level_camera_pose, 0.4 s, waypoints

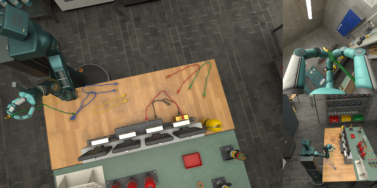R -615 751 3, -49 -36 -79, -37 91 -19, 15, tips 0 -13 134, 14 8 136, -15 9 136. Base. Camera 1482, 0 99 14, 100 0 0
R346688251451464421463591481015t500500500i500500500m500500500 B500500500

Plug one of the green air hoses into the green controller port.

R346688251451464421463591481000t500501500i487498492m513497491 B501500500
